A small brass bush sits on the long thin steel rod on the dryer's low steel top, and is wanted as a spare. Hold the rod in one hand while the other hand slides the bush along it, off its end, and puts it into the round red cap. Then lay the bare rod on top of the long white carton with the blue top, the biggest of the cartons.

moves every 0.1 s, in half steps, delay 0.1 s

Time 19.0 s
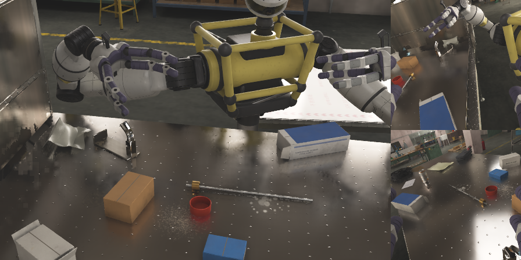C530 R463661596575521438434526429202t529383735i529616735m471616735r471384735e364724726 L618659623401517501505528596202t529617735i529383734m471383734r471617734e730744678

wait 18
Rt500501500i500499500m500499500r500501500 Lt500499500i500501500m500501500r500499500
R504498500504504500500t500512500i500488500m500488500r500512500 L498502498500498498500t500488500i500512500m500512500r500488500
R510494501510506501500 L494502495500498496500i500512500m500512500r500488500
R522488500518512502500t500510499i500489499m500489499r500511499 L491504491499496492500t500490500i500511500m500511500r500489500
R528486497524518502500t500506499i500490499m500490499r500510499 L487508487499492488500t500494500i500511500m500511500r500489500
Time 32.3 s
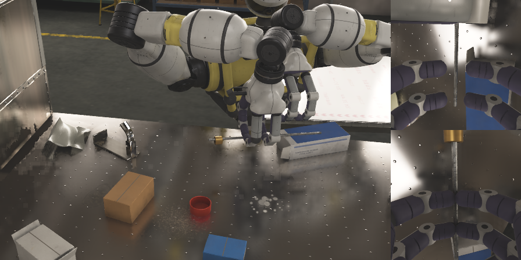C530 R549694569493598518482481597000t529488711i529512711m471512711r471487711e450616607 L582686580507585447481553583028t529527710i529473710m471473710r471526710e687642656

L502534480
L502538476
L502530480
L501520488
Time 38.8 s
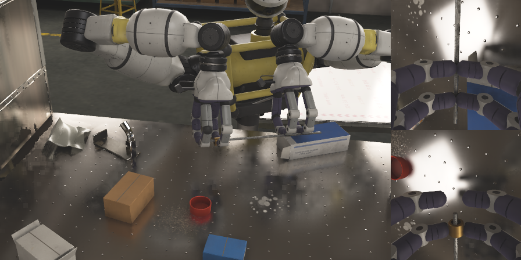C530 R513696561497596471481528594022t529473710i529521709m471524710r471476710e406627628 L583695574508585447482553583000t529512711i529488711m471488711r471513711e687647653

Ri500496498m500492496r500508496
hold
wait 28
Li500522485m500521487
hold
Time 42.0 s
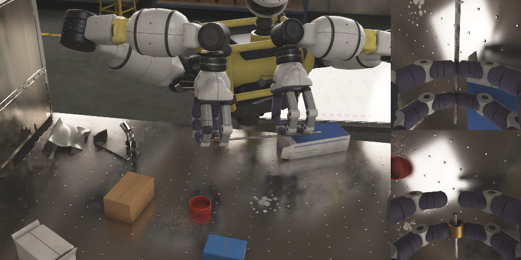C530 R513697561497596471481528594015t529475708i529516706m471523710r471477710e406627628 L583696574507585447482553583000t529512711i529488711m471488711r471513711e687647653

hold
hold
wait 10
R494500499
R488498499
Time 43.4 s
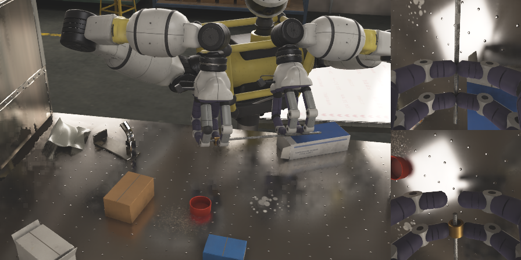C530 R512697561497596471481528594015t529475708i529516706m471523710r471477710e406627628 L583696574507585447482553583000t529512711i529488711m471488711r471513711e687647653

R478496496
R468494495
R464494495
R462496494
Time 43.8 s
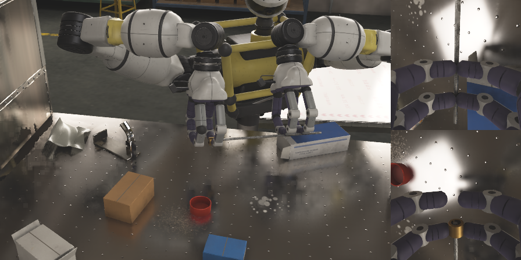C530 R507696560498596471481528594015t529475708i529516706m471523710r471477710e403630629 L583696574507585447482553583000t529512711i529488711m471488711r471513711e687647653

R461498492e473530505
R459500488500498502500 L504500502
R461498468499490506500 L517498510504500502500
R471496449497480508500 L536498520510498503500
